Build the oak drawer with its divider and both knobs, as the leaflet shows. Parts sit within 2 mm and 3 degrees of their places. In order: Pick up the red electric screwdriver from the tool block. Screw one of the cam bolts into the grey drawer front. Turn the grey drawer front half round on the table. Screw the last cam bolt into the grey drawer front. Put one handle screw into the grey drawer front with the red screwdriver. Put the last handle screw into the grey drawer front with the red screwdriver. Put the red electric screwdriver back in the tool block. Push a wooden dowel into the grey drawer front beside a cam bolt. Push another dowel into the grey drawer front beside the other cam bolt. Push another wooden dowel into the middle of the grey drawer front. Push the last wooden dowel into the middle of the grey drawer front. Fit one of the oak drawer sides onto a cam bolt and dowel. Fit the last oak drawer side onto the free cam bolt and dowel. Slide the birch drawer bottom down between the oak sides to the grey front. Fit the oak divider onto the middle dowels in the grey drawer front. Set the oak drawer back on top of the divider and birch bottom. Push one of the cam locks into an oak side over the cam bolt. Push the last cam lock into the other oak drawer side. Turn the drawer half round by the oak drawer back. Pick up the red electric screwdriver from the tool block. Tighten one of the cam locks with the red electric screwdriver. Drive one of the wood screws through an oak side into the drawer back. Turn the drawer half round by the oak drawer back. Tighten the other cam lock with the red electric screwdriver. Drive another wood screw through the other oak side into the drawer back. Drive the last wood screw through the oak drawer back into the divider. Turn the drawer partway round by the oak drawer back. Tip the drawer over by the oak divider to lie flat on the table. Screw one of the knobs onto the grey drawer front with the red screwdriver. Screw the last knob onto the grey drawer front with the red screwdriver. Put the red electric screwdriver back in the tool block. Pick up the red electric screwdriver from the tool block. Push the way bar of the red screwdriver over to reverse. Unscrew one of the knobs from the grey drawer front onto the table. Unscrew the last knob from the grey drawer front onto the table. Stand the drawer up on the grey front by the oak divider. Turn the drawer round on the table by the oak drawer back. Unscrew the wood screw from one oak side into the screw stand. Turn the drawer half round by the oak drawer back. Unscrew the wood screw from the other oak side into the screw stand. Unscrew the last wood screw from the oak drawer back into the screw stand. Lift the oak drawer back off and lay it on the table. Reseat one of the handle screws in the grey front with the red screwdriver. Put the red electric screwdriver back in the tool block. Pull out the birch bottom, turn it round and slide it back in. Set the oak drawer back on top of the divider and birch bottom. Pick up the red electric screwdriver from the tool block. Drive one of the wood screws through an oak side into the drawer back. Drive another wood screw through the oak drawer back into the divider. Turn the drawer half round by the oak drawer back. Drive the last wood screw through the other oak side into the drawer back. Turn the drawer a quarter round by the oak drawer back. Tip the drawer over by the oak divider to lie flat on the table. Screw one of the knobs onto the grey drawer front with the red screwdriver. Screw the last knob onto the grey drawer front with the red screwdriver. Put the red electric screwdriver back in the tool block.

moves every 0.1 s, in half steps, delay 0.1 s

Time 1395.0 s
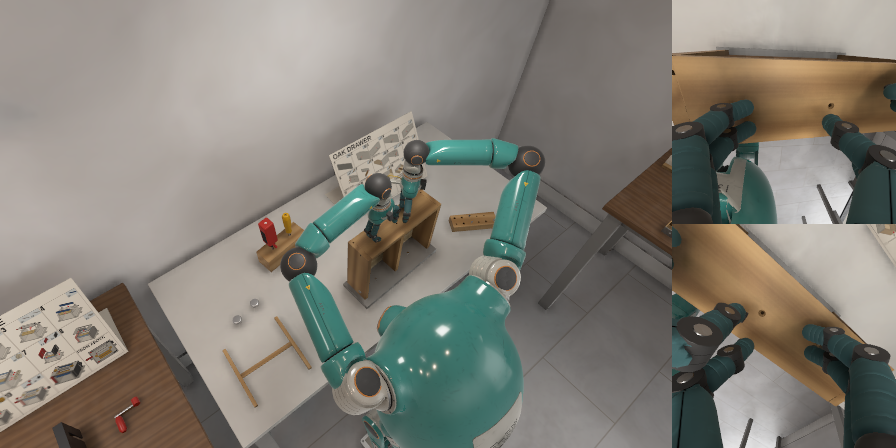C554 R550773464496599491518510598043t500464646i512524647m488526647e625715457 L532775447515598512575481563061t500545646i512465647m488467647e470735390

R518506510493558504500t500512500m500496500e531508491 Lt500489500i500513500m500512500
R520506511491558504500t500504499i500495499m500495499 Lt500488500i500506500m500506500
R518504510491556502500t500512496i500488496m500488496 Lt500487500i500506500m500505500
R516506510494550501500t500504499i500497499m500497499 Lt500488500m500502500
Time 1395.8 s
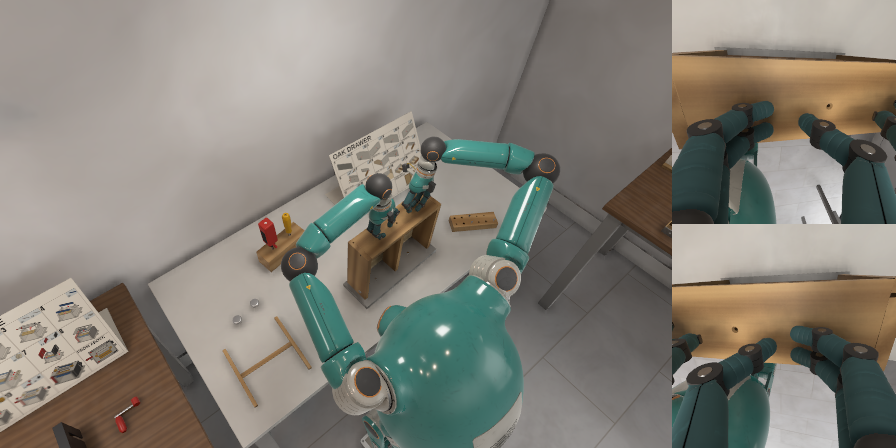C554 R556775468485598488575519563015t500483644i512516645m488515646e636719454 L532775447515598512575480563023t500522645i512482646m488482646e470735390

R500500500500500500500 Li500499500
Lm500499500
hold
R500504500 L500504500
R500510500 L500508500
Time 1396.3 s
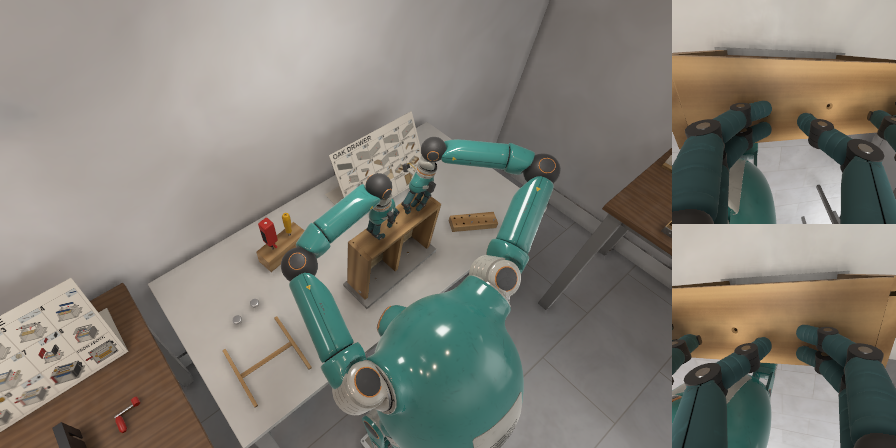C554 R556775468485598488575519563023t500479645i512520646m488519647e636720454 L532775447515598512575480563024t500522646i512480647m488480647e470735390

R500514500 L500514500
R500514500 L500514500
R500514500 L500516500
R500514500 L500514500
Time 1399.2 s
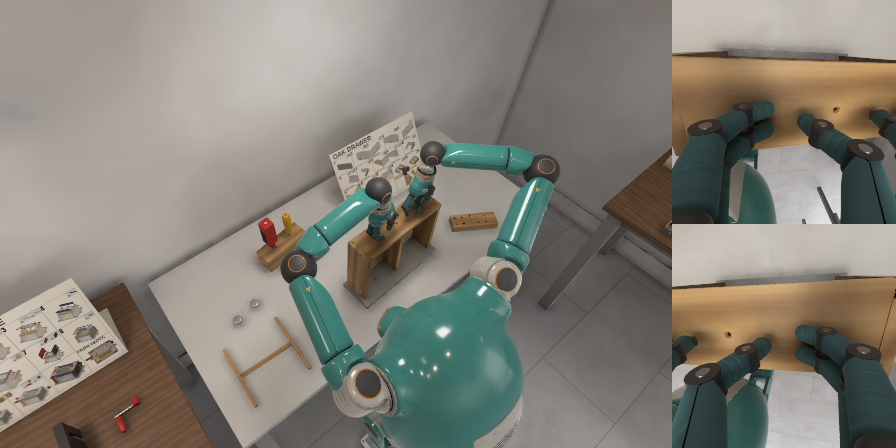C554 R556778468486598490575517564022t500479645i512519647m488518646e636720455 L532778447515598513575480563022t500522646i512483646m488482646e470737390

R501496502m500514505e505496495 L502498500i500481505
R503482503m500513504e504490493 L499482498
R503472503 L497472497i500487502
R502470500i500496498m500498498 L499470498i500502499m500505499
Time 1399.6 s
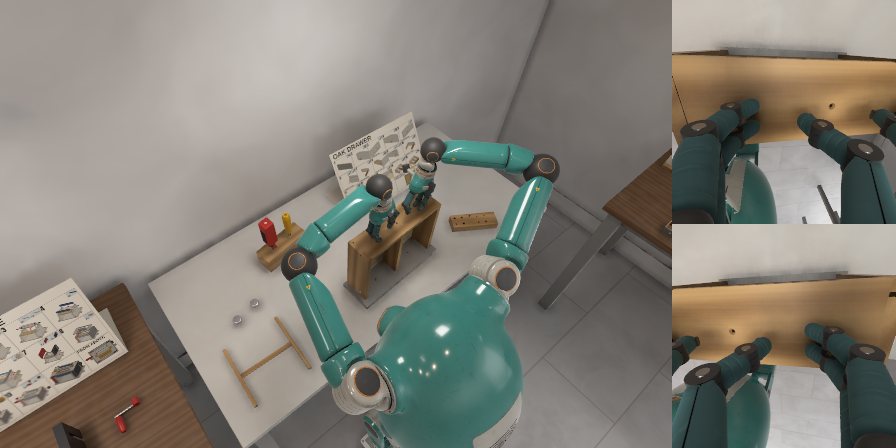C554 R556775468486598488575519563033t500479645i512529650m488530651e636720454 L532775447515598512575481563038t500522646i512466651m488466651e470736390

R500484500i500491497m500491496 L500484498i500513497m500513497
Rm500490496 L500498500i500514496m500513496
Ri500495498 Li500510497m500509497
Rm500496499 Li500505498
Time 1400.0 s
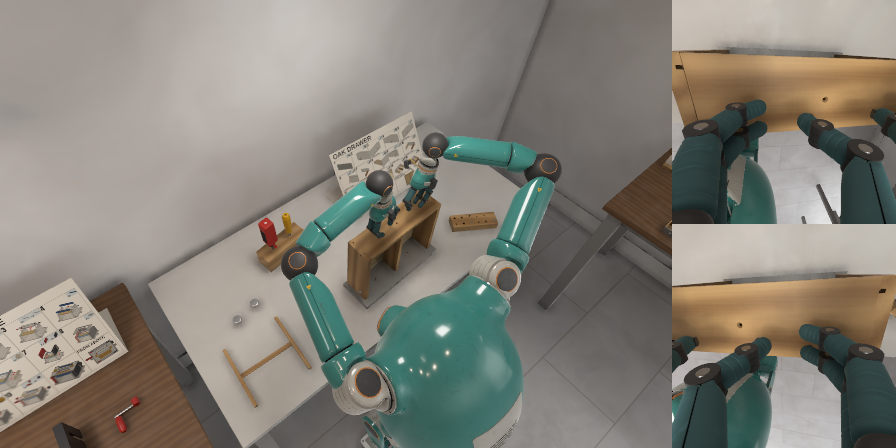C554 R556771468485598488575519563026t500479645i512522648m488523647e636719454 L532771447515598513575480563027t500522646i512477648m488477648e471733389

hold
hold
R500506500 L500506502
R498508500 L500508502
hold
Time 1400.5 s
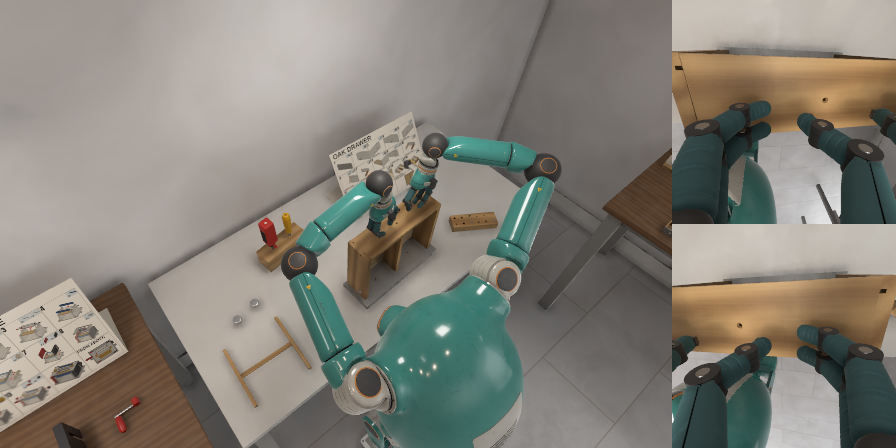C554 R556771468485598488575519563024t500479645i512520647m488520647e636719454 L532771447515598513575480563025t500522646i512480647m488480647e471733389

R500506502
hold
hold
L486498491500500500500
L466490478502500500500
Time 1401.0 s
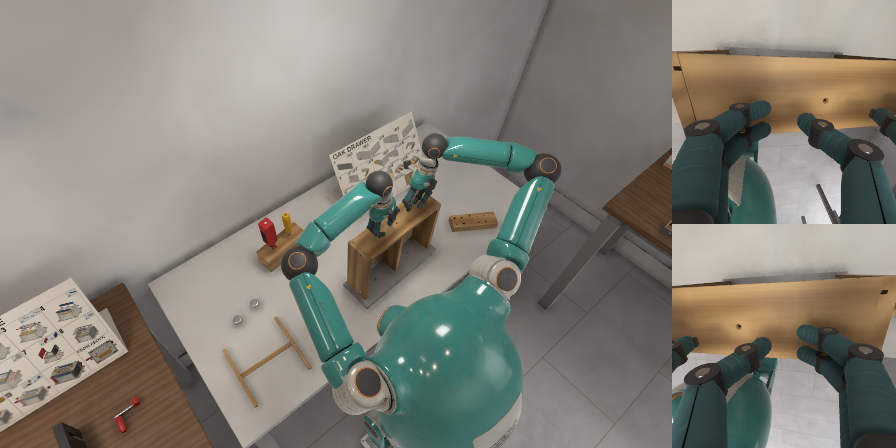C554 R556772468485598488575519563024t500479645i512520647m488520647e636719454 L532772447515598513575480563025t500522646i512480647m488480647e471733389

L440480459504498501500
L421472444505498503500
L408466435505498503500
L405468433505500503500
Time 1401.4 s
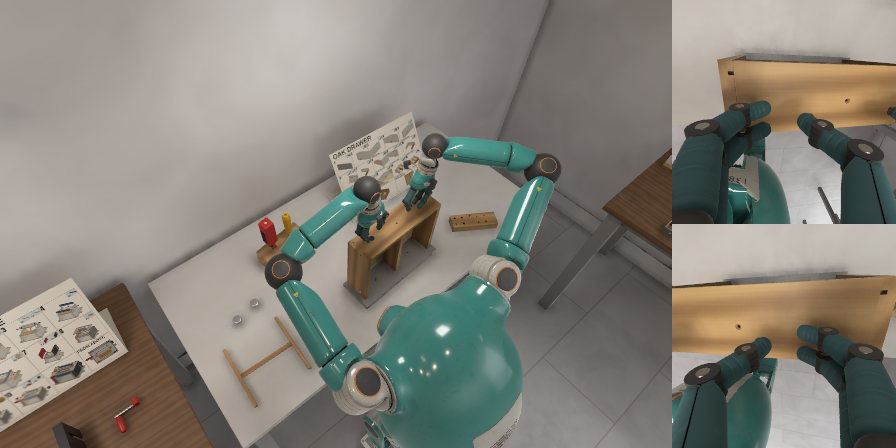C554 R556772468485598488575519563024t500479645i512520647m488520647e636719454 L520767439514598516575479563025t500522646i512480647m488480647e459732381

L405472433505500503500
L403476430505498505500
L403480430505498505500
L403484432505498503500e444502398
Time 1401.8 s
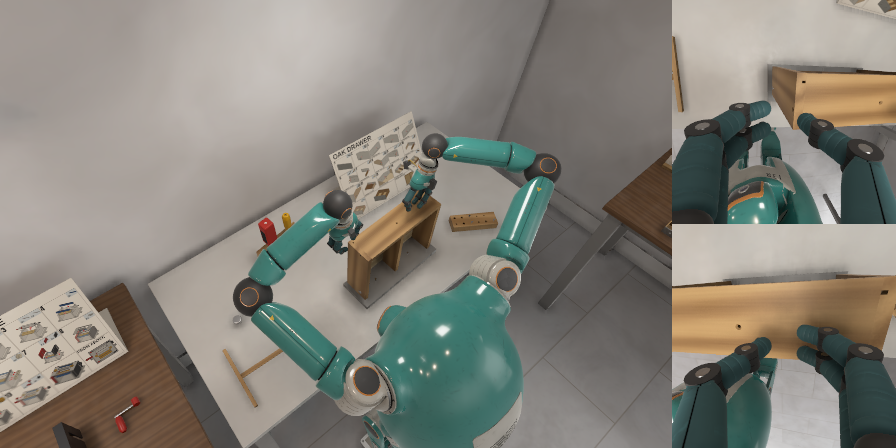C554 R556772468485598488575520563024t500479645i512520647m488520647e636719454 L500760424511597521575478563025t500522646i512480647m488480647e443731364

L401490432505498503500
L405496433505500503500
L403504430505500503500
L400510429505498505500
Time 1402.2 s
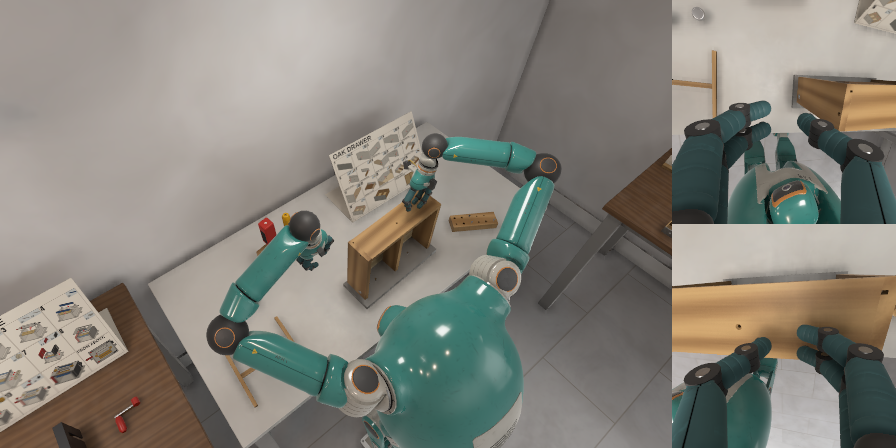C554 R556772468485598488575519563024t500479645i512520647m488520647e636719454 L479758410508596526575477562025t500522646i512480647m488480647e431733341

L400516429505498505500
L401520430505498503500
L405524431505498503500e511504373
L405526431505498505500e525496376
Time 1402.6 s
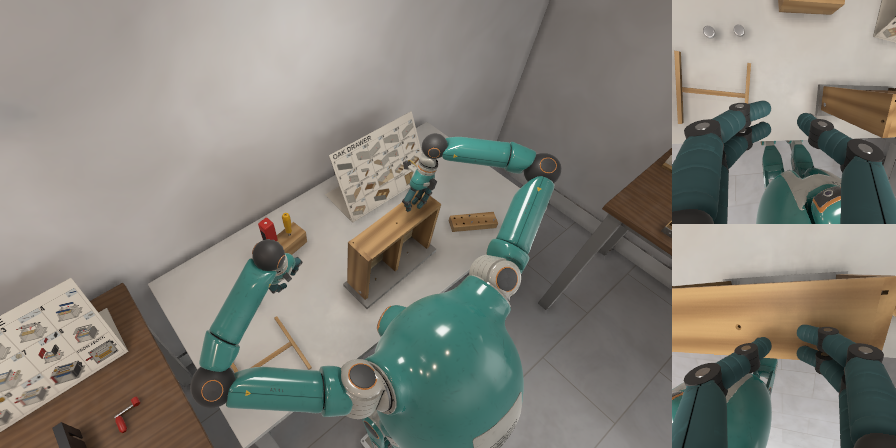C554 R556772468485598488575520563024t500479645i512520647m488520647e636719454 L460760396505595531575476562025t500522646i512480647m488480647e428737313

L407528433505498505500e538484382
L415528441505500503500e541482403
R500500500 L435522454
L459514472501498502500
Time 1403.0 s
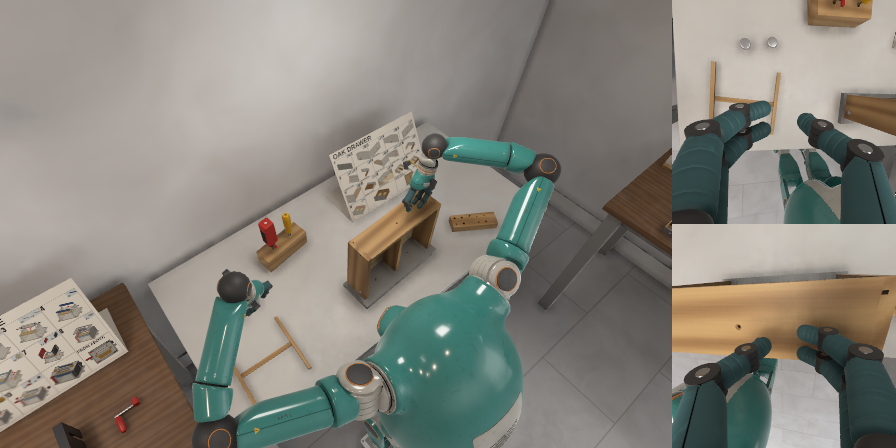C554 R556772468485598488575519563024t500479645i512520647m488520647e636719454 L439766382502594535575475562025t500522646i512480647m488480647e435734288

L482508488
L495502497
hold
hold
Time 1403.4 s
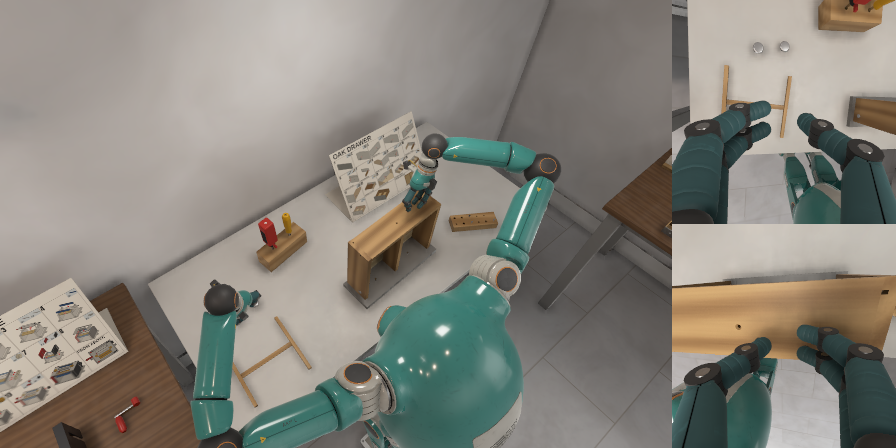C554 R556772468485598488575519563024t500479645i512520647m488520647e636719454 L432768377501593536574475562025t500522646i512480647m488480647e438733283

hold
hold
hold
L500498500
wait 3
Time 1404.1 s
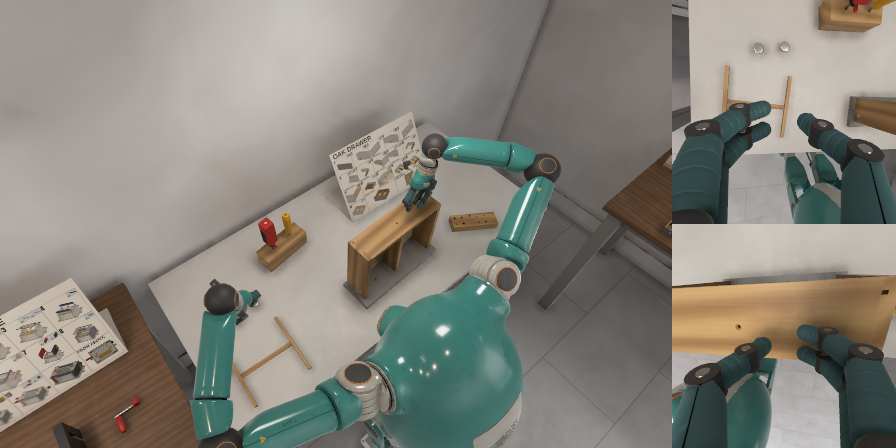C554 R556772468485598488575519563024t500479645i512520647m488520647e636719454 L432768377501593536574475562025t500522646i512480647m488480647e438733283

B500502500
B500507499
B499515498
B499523498
B499528498
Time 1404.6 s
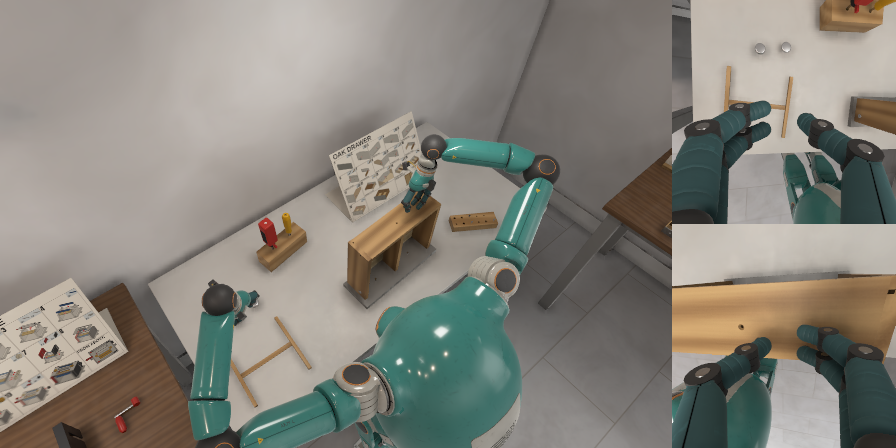C554 R556772467485598487575520563024t500479645i512520647m488520647e634719452 L431768376501593536575476562025t500522646i512480647m488480647e435733282

B498530497
B498530497
B499527497
B499522498
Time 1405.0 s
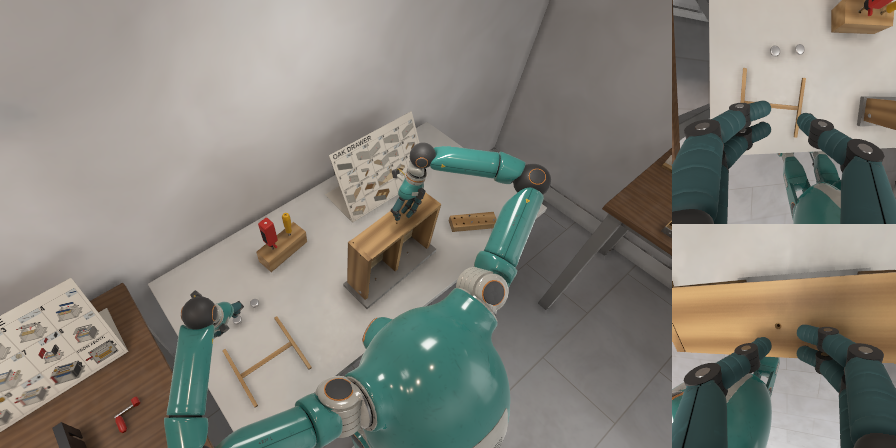C554 R546772458485598488576519562024t500479645i512520647m488520647e625719443 L420768368501593536575475561025t500522646i512480647m488480647e425733275

B499514499
L503498503
hold
hold
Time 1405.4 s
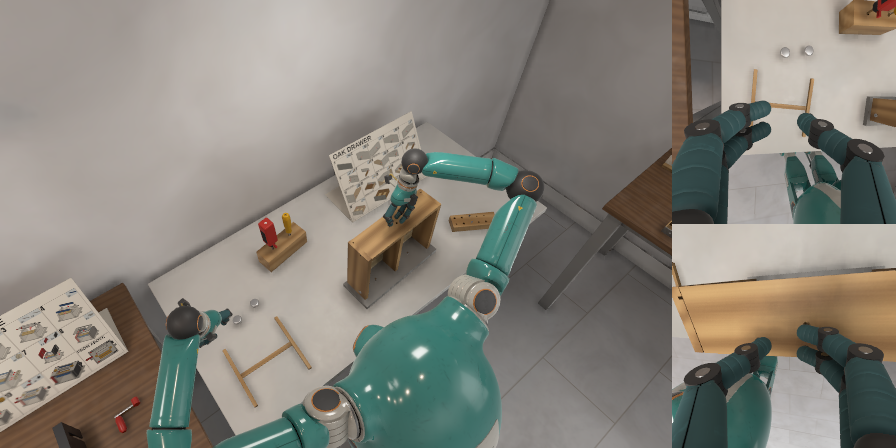C554 R541772453485598488576519562024t500479645i512520647m488520647e621719438 L415768364502593536575475561025t500522646i512480647m488480647e420733271

hold
hold
hold
hold
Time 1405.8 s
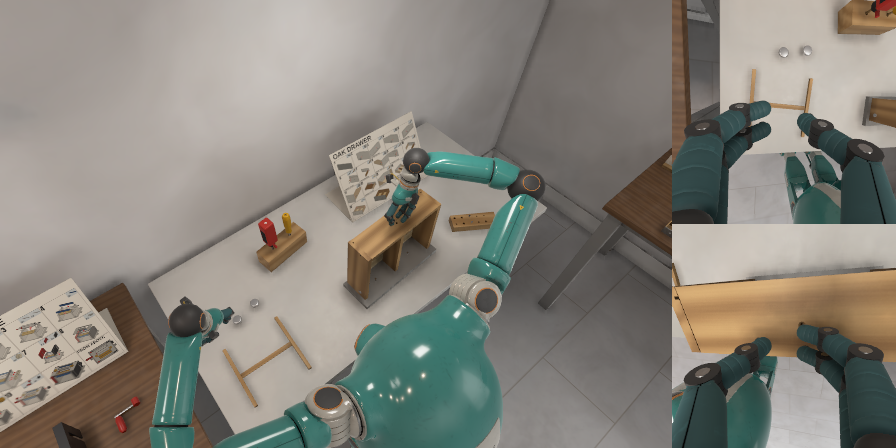C554 R541772454485598488576519562024t500479645i512520647m488520647e621719439 L416768364501593536575475561025t500522646i512480647m488480647e420733271

hold
R485496503505500503500t500492500i500508500m500508500
R464492504511500507500t500483500i500516500m500517500
R439484504518500512500i500515500
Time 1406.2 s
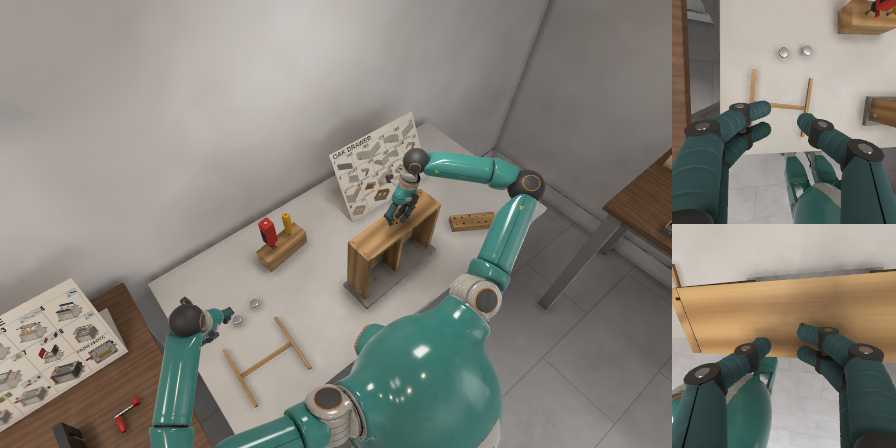C554 R540772454484598489576519562027t500478645i512522647m488521647e620719439 L416768364501593536575475561025t500522646i512480647m488480647e420733271

R418480508525502518500
R401480512530502521500
R393482510531500524500i500502500e446468504
R391488509533500524500
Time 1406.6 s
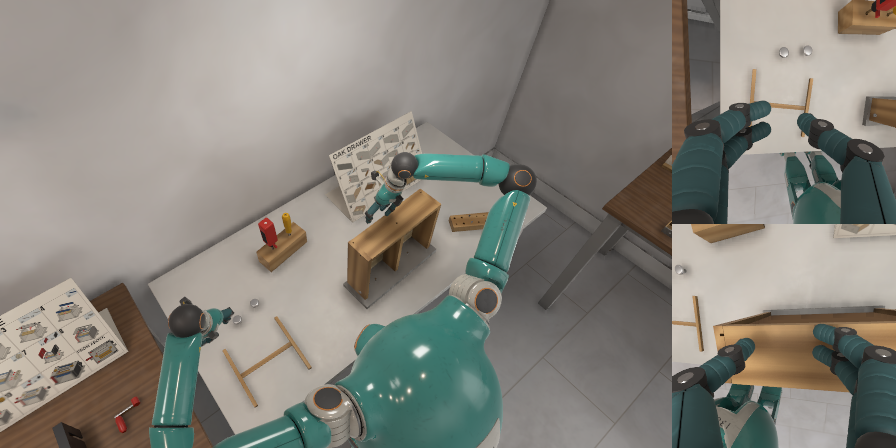C554 R526768456475597503575517564056t500463645i512535647m488536647e612714440 L416768364501593536575475561025t500522646i512480647m488480647e420733271

R393494508533502524500
R393504508533502524500
R391516507533502524500
R398528507533502524500
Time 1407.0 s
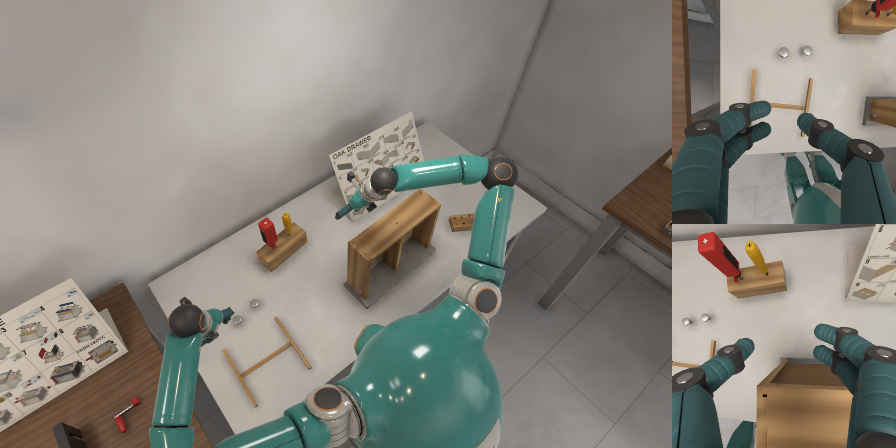C554 R500767459458586529573513568057t500462645i512537647m488537647e598708441 L416768364501593536575475561025t500522646i512480647m488480647e420733271

R401538503533500524500e411494504
R403552502533500524500e399512509
R403564500531500524500
R408572499529502523500
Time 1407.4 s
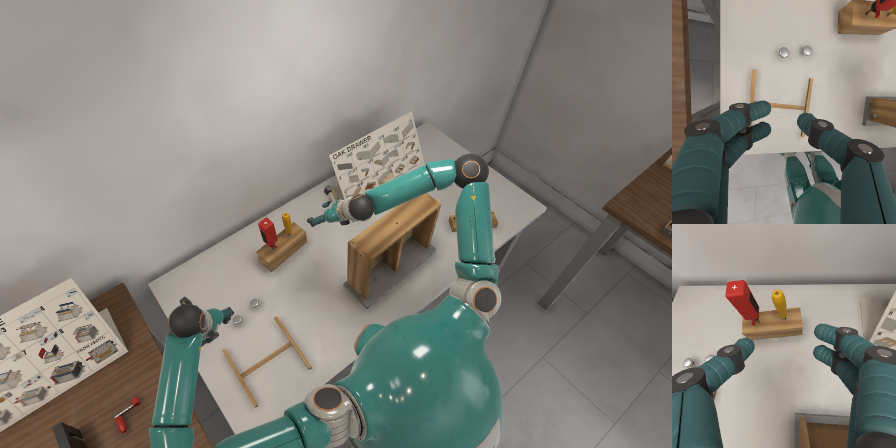C554 R478774461445568549571508570057t500462645i512537647m488537647e578708443 L416768364501593536575476561025t500522646i512480647m488480647e420733271

R415576496529502523500
R419580493529502523500e393588510
R422582492528502521500e394592498
R432576492525500518500e410592491
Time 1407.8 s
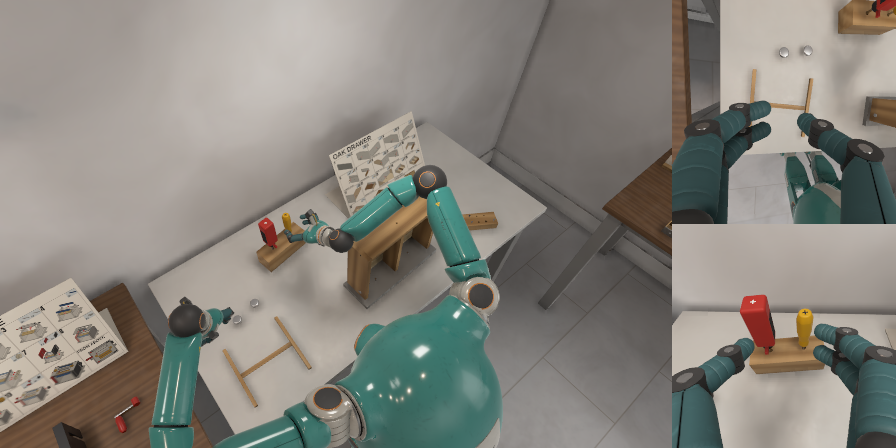C554 R459789461437547562571504570057t500462645i512537647m488537647e555723446 L416768364501593536575476561025t500522646i512480647m488480647e420733271

R444570493521500515500e417572476
R458554496518502512500e416528454
R468542497514502509500e423506445
R480520497509500506500e452498460
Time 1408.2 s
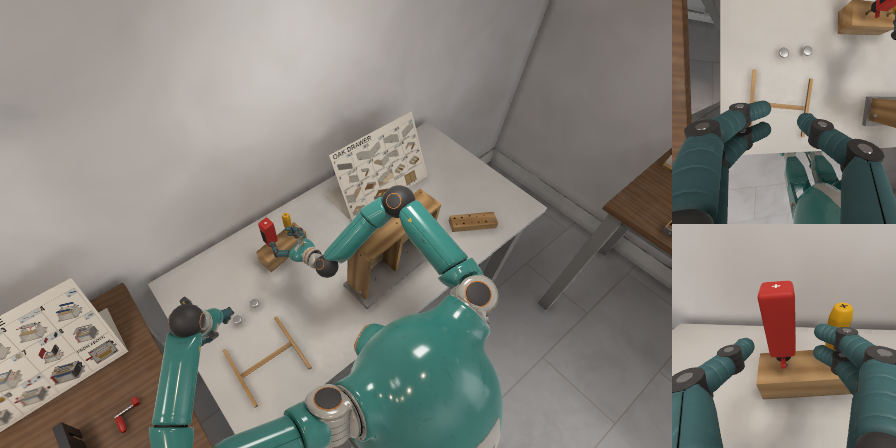C554 R446804459433529568572501570057t500462645i512537647m488537647e536737440 L416768364501593536575476561025t500522646i512480647m488480647e420733271

R494506501e482496481
hold
hold
hold
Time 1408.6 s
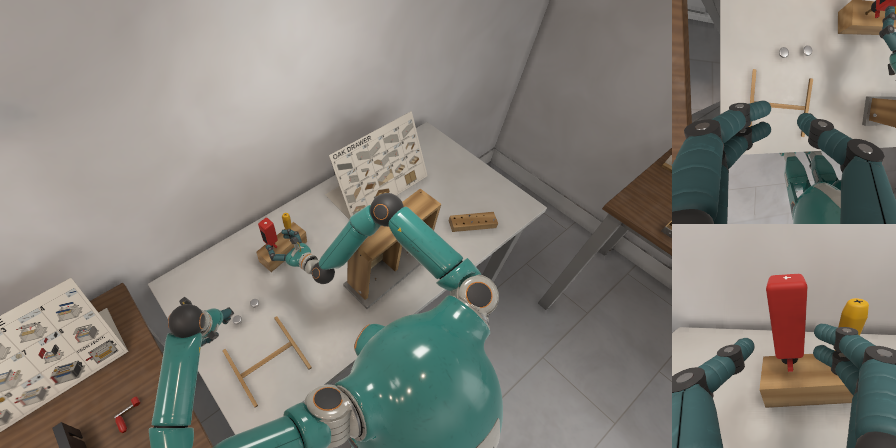C554 R443806459432524569571500570057t500462645i512537647m488537647e529736435 L416768364501593536575475561025t500522646i512480647m488480647e420733271

hold
hold
R500496500
R500494500
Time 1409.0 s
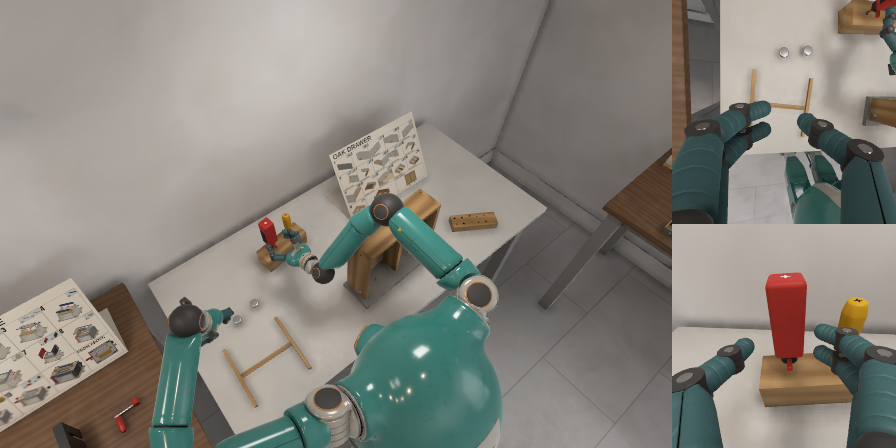C554 R443806459432524569571500570057t500462645i512537647m488537647e529736435 L416768364501593536575475561025t500522646i512480647m488480647e420733271

hold
hold
R500500502
R496502509
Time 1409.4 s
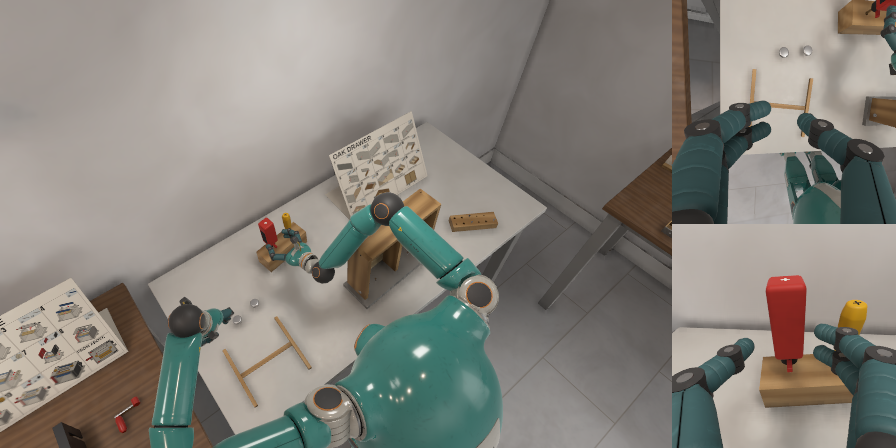C554 R443805459432525569571500570057t500462645i512537647m488537647e530736435 L416768364501593536575475561025t500522646i512480647m488480647e420733271

R490504516
R482506525e489508493
R474510531e486512491
R469510534e487518493
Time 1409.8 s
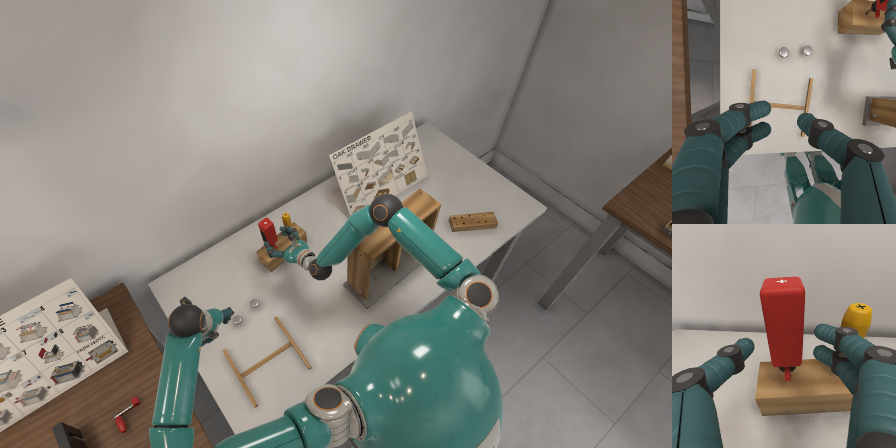C554 R440806463432524569572500570057t500462645i512537647m488537647e529737435 L416768364501593536575475561025t500522646i512480647m488480647e420733271

R470512530e489522495
R478510524
R484506517
R490502508
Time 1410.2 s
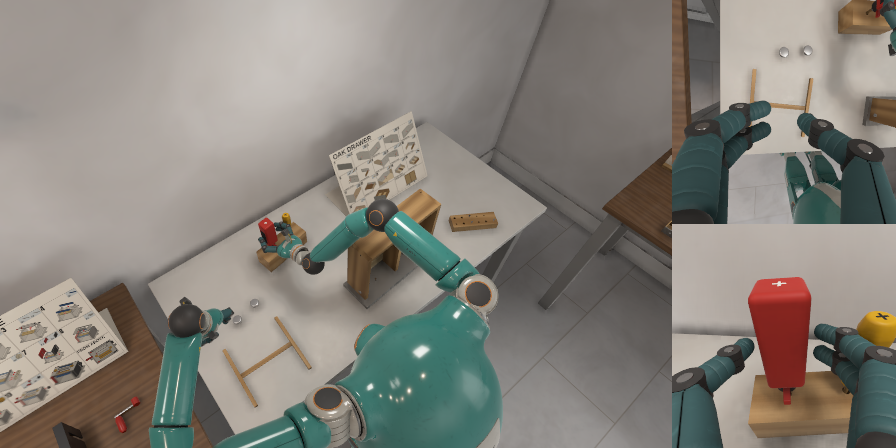C554 R435808470432524569572500570057t500462645i512537647m488537647e527741434 L416768364501593536575475561025t500522646i512480647m488480647e420733271

hold
hold
R502498500
Rt500504500i500496500m500496500
Rt500512500i500488500m500488500
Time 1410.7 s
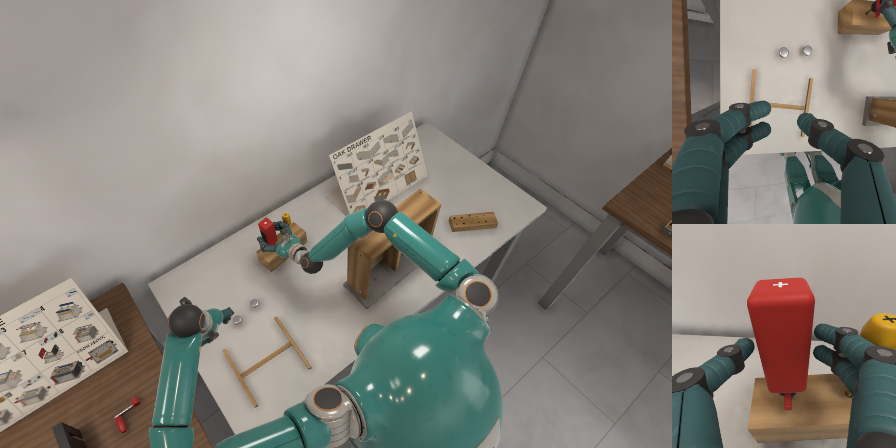C554 R434809470432525569571500570057t500462645i512537647m488537647e526742434 L416768364501593536575475561025t500522646i512480647m488480647e420733271

Rt500512500i500488500m500488500
Rt500512500i500488500m500487500
Rt500504499i500497499m500497499
Rt500521492i500485495m500485495
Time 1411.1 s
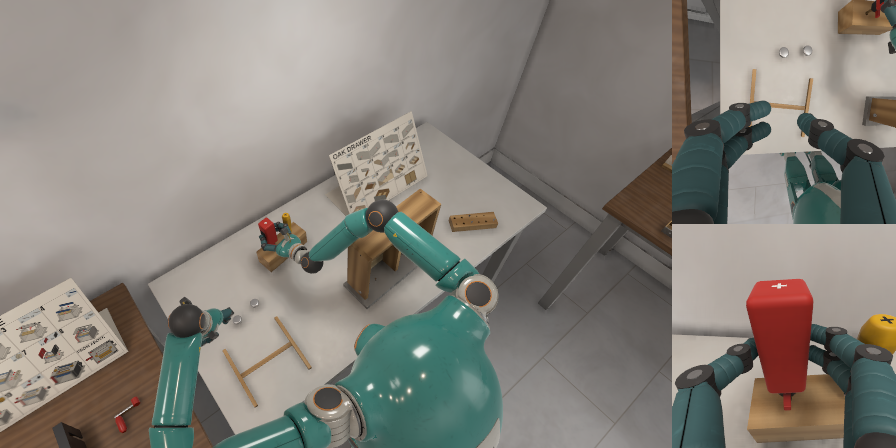C554 R434808470432525569572500570038t500472646i512527647m488527648e526742434 L416768364501593536575475561025t500522646i512480647m488480647e420733271

Rt500536481i500472488m500472488
Rt500543474i500466484m500465484
Rt500541476i500466485
Rt500542476i500463484m500463484
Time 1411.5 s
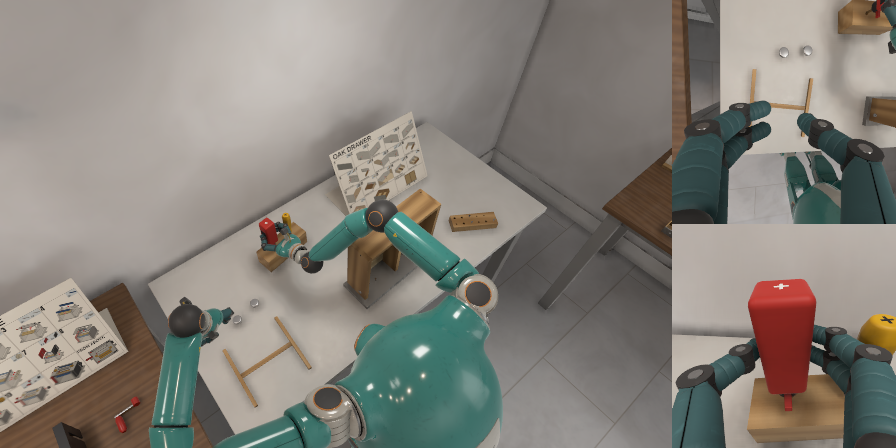C554 R434809470432525569572500570035t500475644i512527646m488527647e526742434 L416768364501593536575475561025t500522646i512480647m488480647e420733271

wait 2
R500488500
R500474500
R498450501
R500434500e512448494
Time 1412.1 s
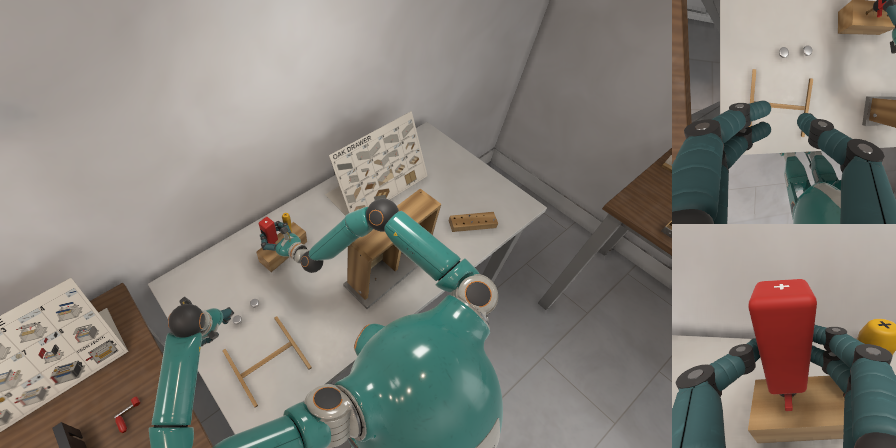C554 R434806470432525569571500570035t500475644i512527646m488527647e527740434 L416768364501593536575475561025t500522646i512480647m488480647e420733271

R500422500502500500500e514442493
R500424500e516446493
R500442500e514460495
R500462500e510472494
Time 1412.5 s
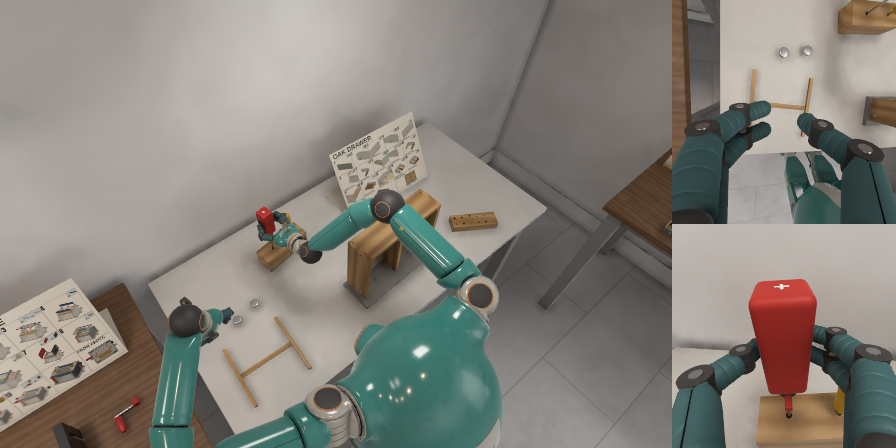C554 R434792470432524569571500570035t500475644i512527646m488527647e530729433 L416768364501593536575475561025t500522646i512480647m488480647e420733271

R500484500
hold
hold
hold
